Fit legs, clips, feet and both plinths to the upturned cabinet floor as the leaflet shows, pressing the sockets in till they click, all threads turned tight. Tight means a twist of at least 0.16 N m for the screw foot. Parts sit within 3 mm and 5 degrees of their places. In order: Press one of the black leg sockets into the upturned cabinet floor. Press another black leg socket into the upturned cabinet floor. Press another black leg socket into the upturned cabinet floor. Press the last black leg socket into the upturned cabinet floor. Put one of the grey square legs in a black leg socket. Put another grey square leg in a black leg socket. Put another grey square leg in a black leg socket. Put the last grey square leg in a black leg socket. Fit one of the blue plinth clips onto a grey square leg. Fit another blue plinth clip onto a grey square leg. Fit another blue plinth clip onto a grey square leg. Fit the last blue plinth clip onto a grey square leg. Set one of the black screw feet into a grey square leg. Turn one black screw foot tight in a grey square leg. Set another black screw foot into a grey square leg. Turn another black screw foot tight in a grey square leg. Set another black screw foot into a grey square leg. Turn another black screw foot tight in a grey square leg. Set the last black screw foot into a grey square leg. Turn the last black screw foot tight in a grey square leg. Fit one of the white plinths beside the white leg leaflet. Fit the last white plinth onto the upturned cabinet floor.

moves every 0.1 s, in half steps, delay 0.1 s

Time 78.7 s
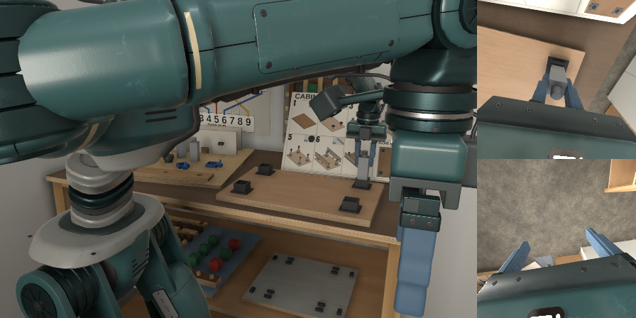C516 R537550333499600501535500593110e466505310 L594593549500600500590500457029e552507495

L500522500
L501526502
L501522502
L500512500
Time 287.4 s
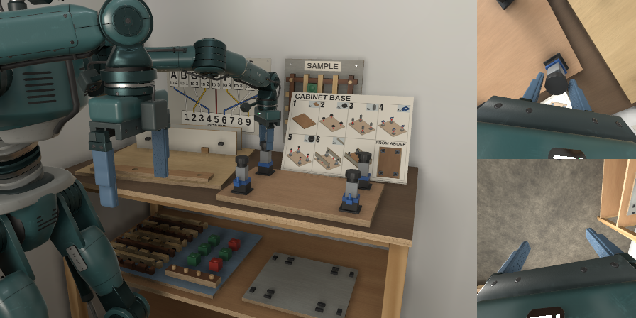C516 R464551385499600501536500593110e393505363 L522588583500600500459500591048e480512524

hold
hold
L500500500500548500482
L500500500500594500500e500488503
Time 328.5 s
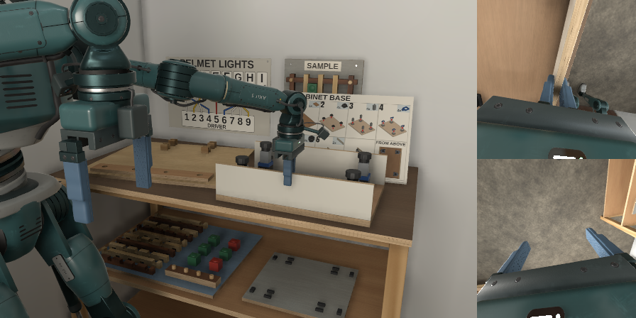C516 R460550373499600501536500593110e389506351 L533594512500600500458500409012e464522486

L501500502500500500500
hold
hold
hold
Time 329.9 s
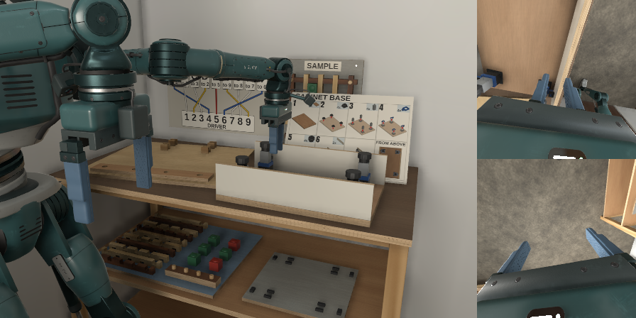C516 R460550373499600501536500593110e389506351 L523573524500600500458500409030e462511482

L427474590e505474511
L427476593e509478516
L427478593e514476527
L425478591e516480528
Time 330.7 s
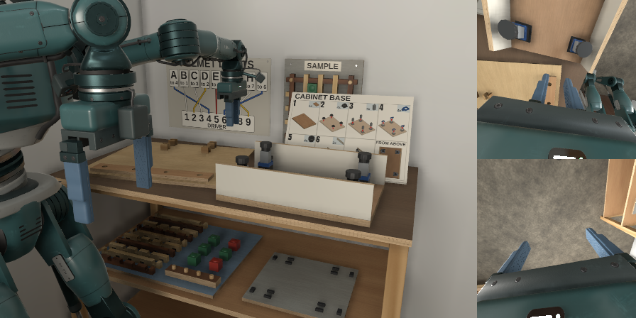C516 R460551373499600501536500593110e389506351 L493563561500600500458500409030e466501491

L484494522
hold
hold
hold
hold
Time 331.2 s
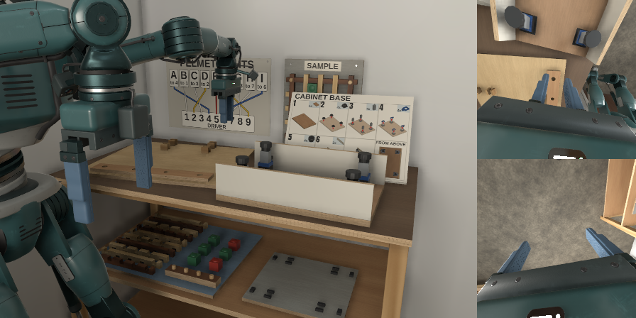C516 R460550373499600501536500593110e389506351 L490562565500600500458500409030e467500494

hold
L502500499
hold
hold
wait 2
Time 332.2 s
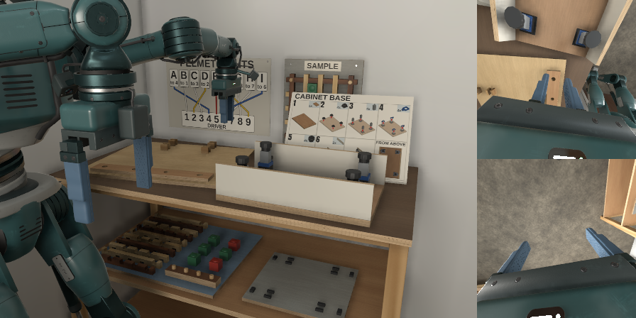C516 R460550373499600501536500593110e389506351 L490562565500600500458500409030e467500494

hold
hold
hold
hold
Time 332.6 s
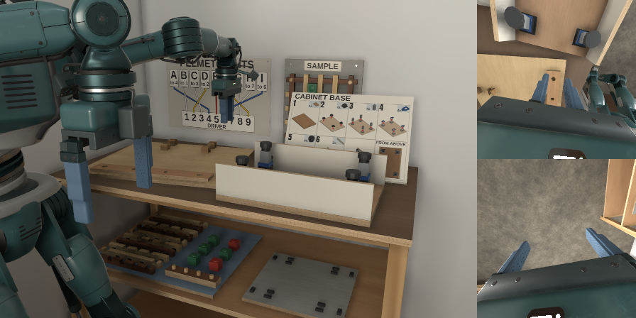C516 R460550373499600501536500593110e389506351 L490562565500600500458500409030e467500494

done
